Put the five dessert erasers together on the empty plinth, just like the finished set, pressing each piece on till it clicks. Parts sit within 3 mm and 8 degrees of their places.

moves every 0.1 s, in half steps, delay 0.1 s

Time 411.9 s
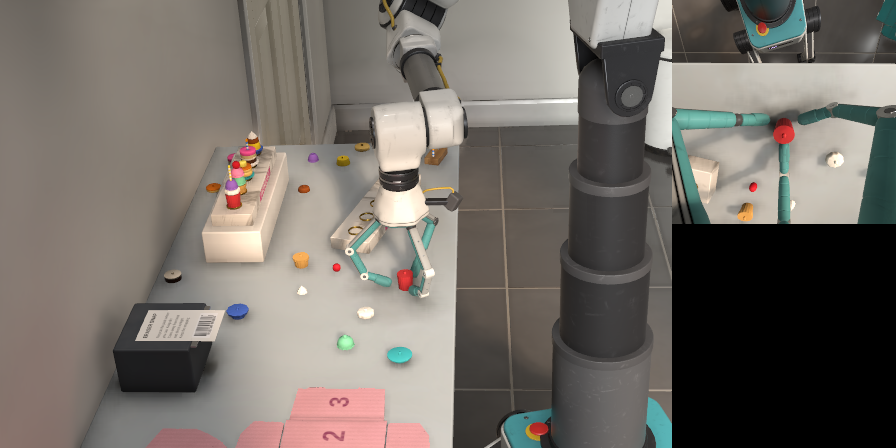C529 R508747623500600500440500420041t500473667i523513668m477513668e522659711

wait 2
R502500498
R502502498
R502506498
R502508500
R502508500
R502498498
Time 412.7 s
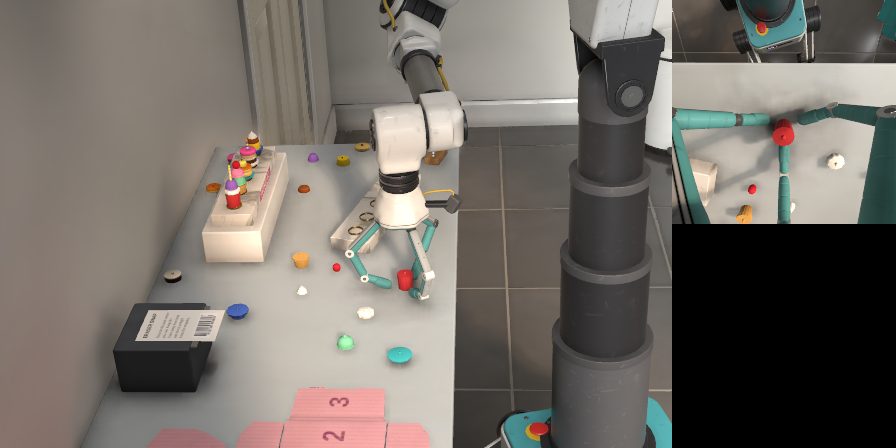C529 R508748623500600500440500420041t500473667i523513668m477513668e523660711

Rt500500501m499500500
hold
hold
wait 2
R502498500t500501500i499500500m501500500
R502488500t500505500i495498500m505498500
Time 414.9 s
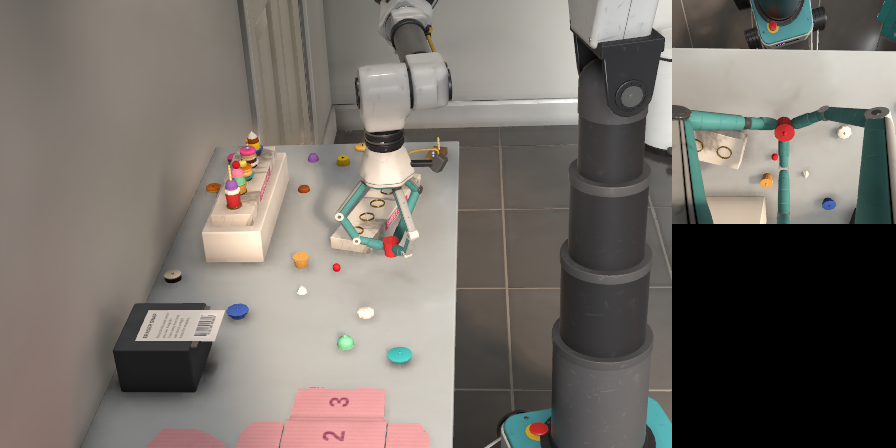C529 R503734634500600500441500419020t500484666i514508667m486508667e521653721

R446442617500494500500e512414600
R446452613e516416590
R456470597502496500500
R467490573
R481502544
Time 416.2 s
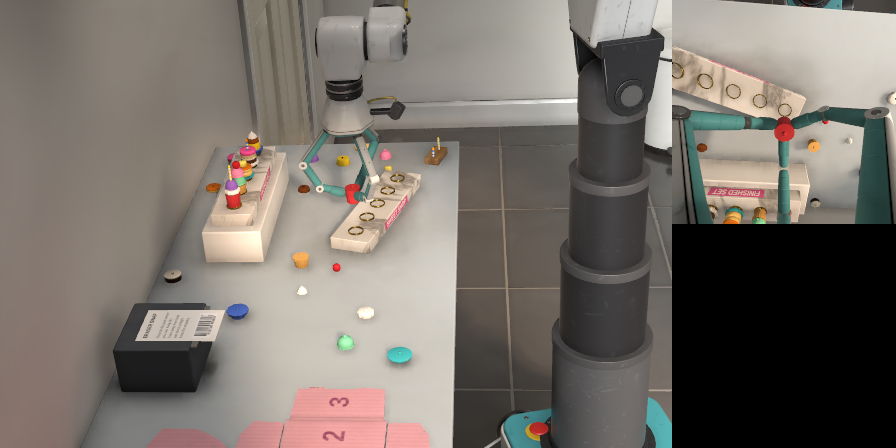C529 R490726661500600500445500417020t500484667i514508667m486508667e525634743

hold
R502514498
R504530496
R504550496
R504560496
R502558498
R502546500498500502500
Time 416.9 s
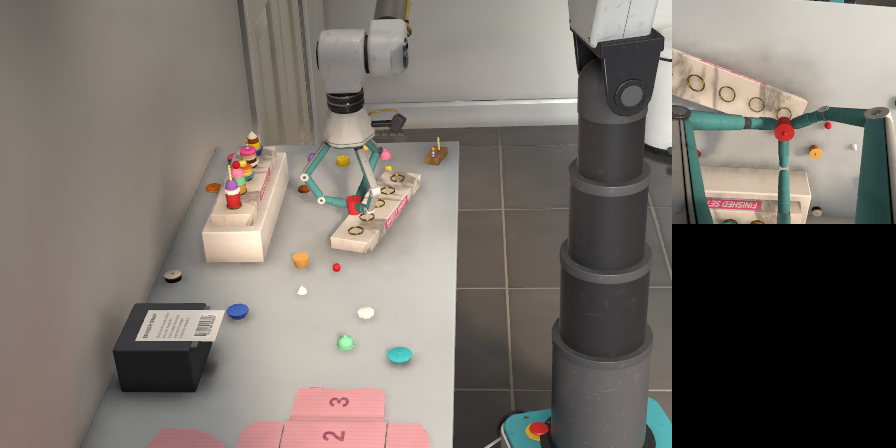C529 R490732661500600501445501417020t500484667i514508667m486508667e525637741

R502530498
R502518500
R502510498
R502506498
hold
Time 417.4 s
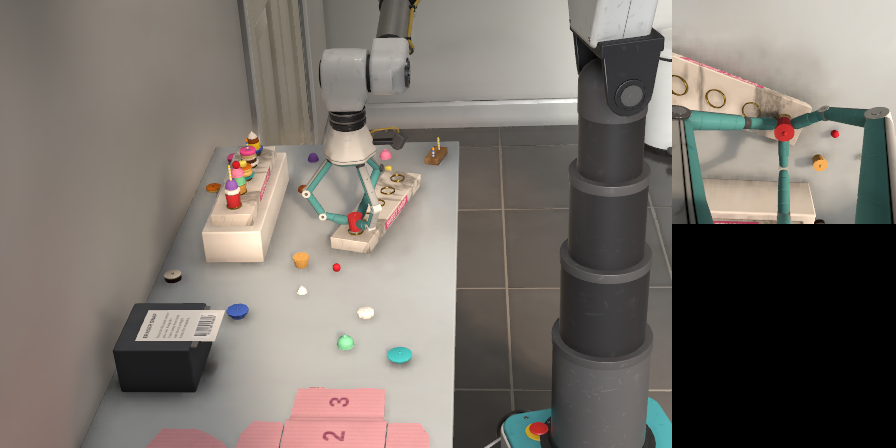C529 R490739661500600500445499417020t500484667i514508667m486508667e527640740

hold
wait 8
Rt500502500i497498499m503499499
Rt500500499i499500500m501500500
Rt500499500i501501500m499500500
Rt500498500i501501500m498501500
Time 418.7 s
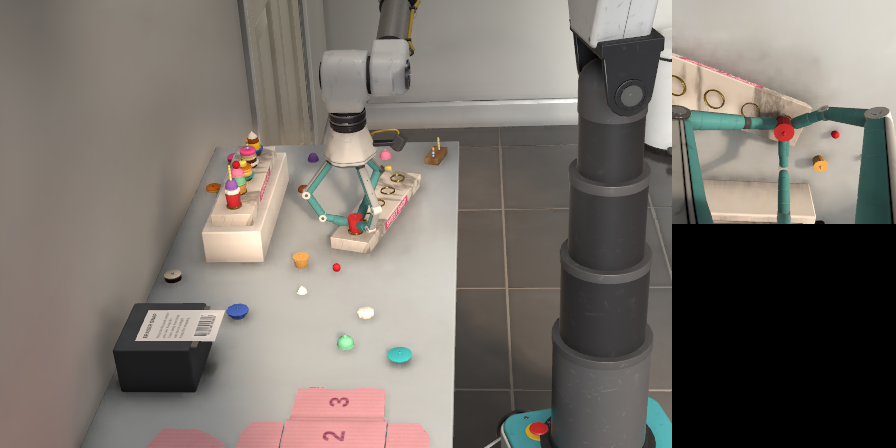C529 R490739661500600500445499417020t500483667i515508667m485508667e527640740

Rt500498500i502501500m498501500
Rt500497500i502501500m498502500
Rt500497500i503502500m497502500
hold
Rt500498500
hold
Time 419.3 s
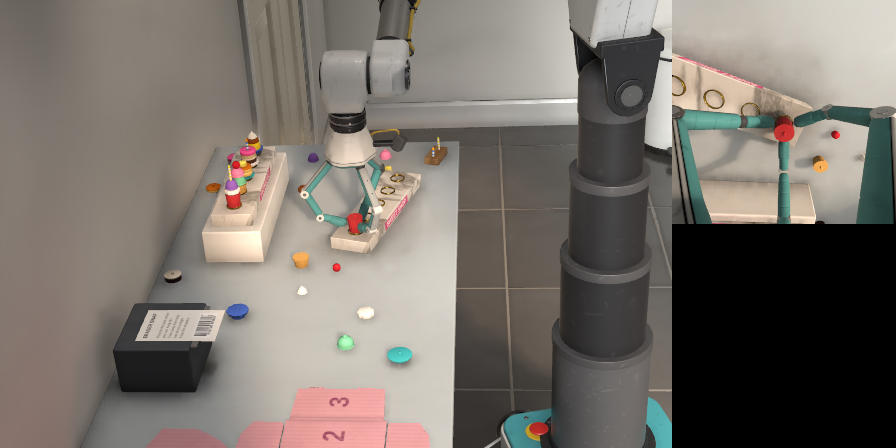C529 R490740661500600500445499417030t500479667i519511667m481511667e527640740

Rt500499501
hold
R502496500
R502490500
R500482498
R498470496500498500500
R484456484500494500500t500498500i503501500m498502500
R461440471502488500500
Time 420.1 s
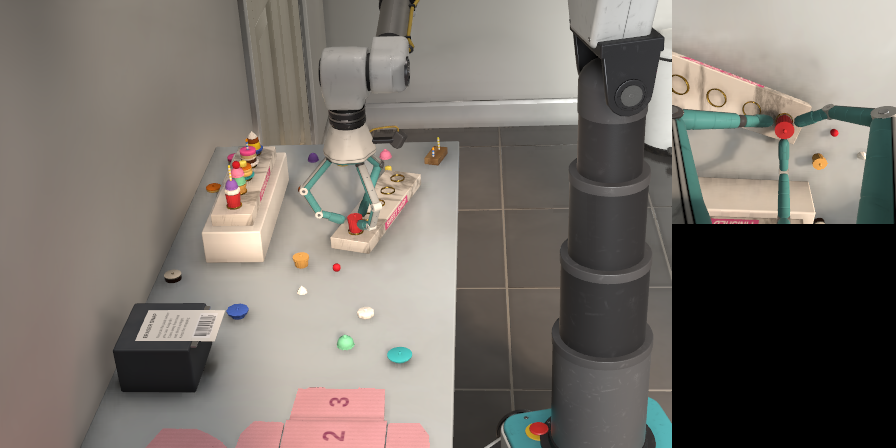C529 R490738661499600500445499417032t500477668i519511667m481511667e527639740

R431440451502484500500i502501500m498501500
R407454436502480500500
R399488430500480500500e429502425
R405526434500480500500
R427550449500482500500
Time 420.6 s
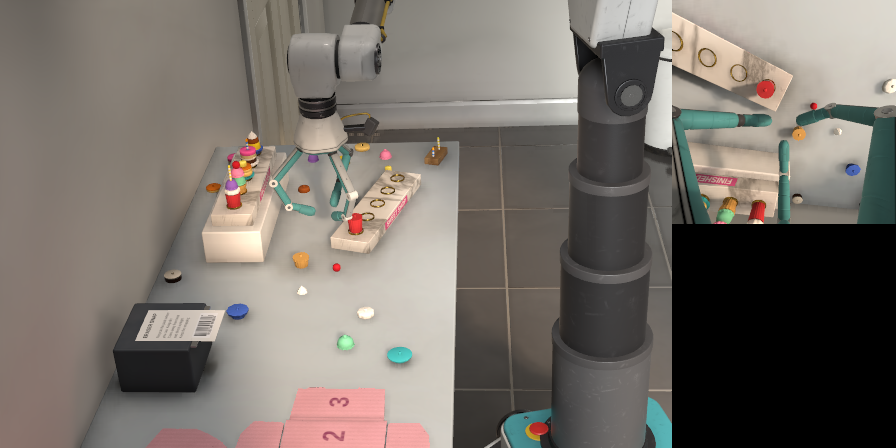C529 R477729652500600500454500411037t500475668i522512667m478512667e517638732

R455558469500486500500
R480546484
R494526494500496502500
hold
R502502498
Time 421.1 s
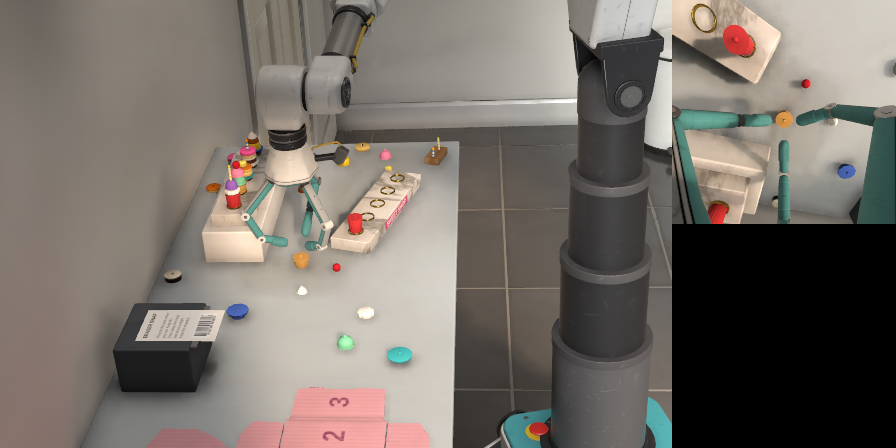C529 R467738646500600500462500408037t500475668i522512667m478512667e511642722

hold
hold
hold
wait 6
R502514498
R502528498
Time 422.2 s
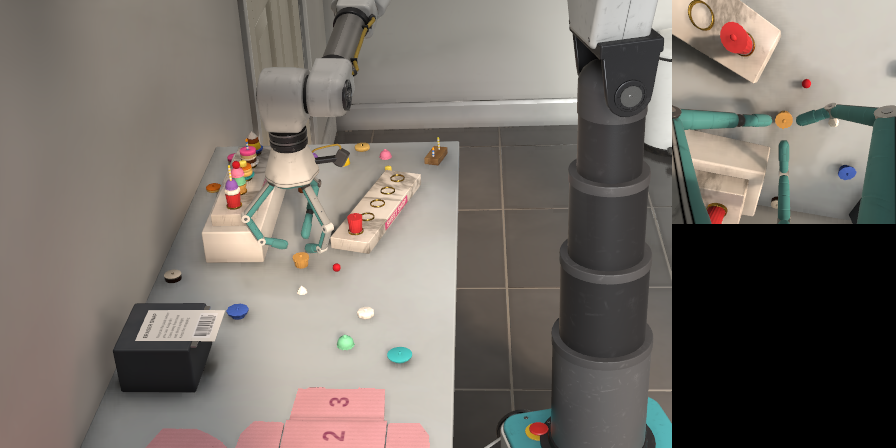C529 R467739645500600500462500407037t500475668i522512667m478512667e511642722

R502538498
R502534500t500503500i497499500m502499500
R502524500t500505500i496498500m504498500
R502516500t500505500i496498500m504498500
R502508498t500505500i496497500m504498500
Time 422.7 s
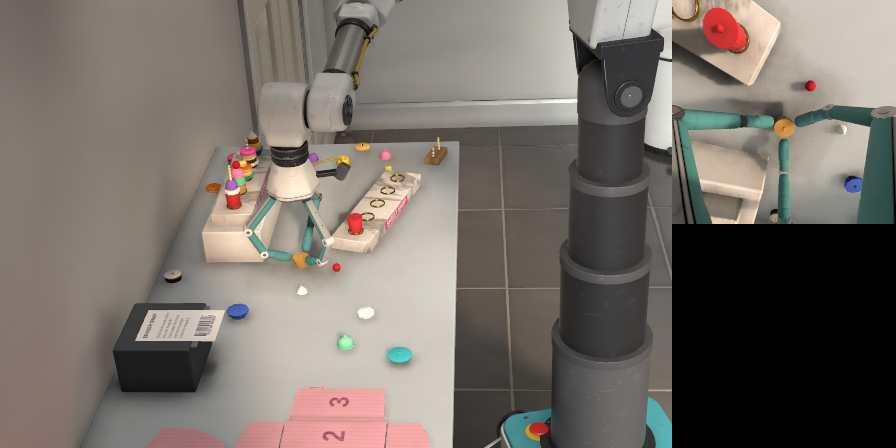C529 R467745646500600500462500407028t500480668i518511667m482511667e512644720

Rt500505500i496497500m504498500
Rt500505500i496498500m504498500
Rt500502499i498499499m501499499
Rt500504497i496498497m504497497
Rt500505496i494496496m506496496
R504492498
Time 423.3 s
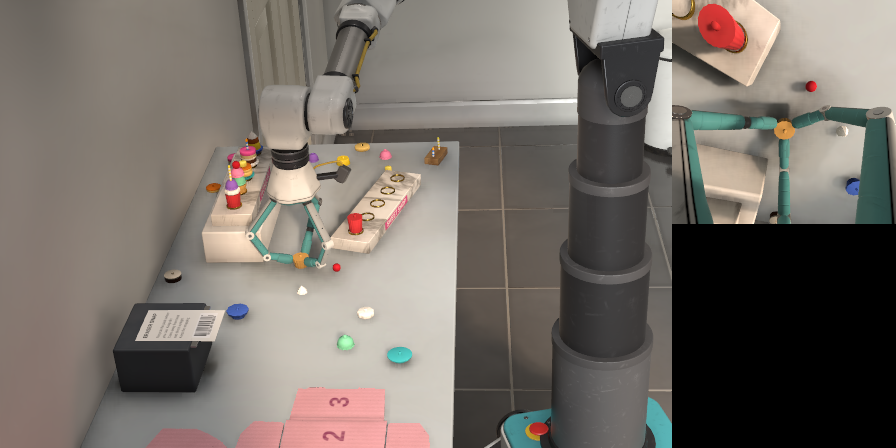C529 R467746646500600500462500407022t500483667i515509667m484509667e512645720

R506478496m505497498
R526464493500504500500t500504498i495497498
R556450491500508500500
R588442502500512500500
R607436526500514500500
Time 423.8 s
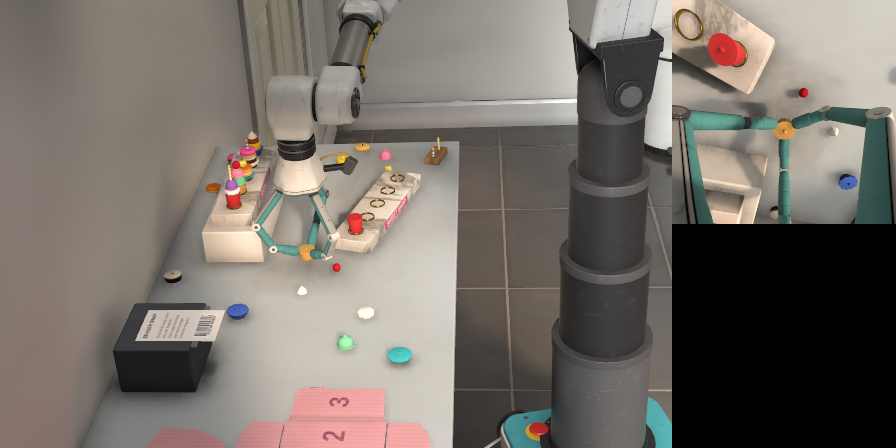C529 R471741645500600500460500408022t500484667i515509667m484509667e513644722

R609436554500516500500
R598438582500518500500e560452605
R582446602500518500500
R560456613500516498500
R544470603500514498500
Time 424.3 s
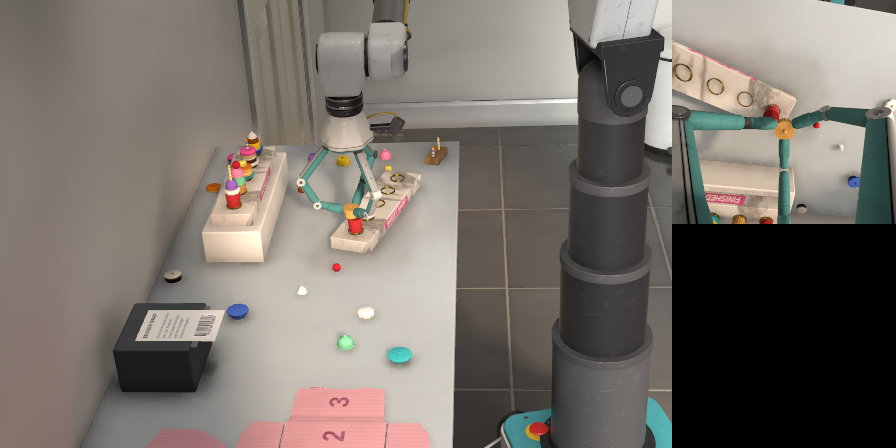C529 R490729658499600500450499413022t500484667i515509667m484509667e523638738

R528480583
R519488554500506500500
R511494530
R506496512502502500500
R502498502
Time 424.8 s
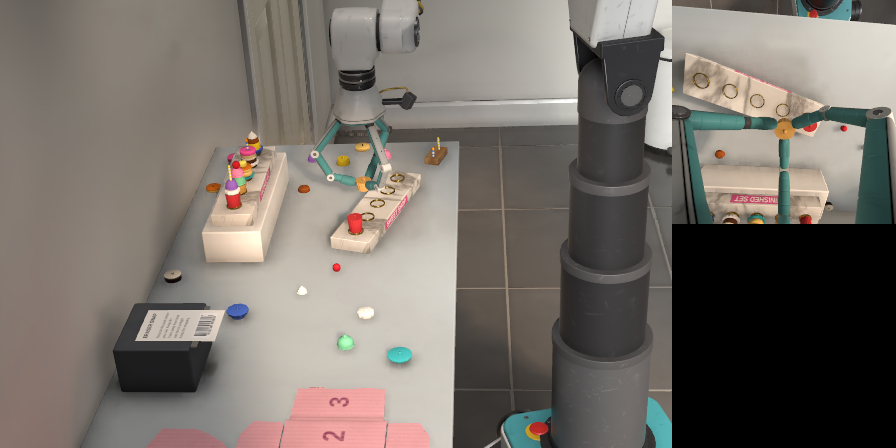C529 R495726672499600499445499416022t500484667i515509667m484509667e532629751

hold
hold
hold
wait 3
R504512500
R506530500
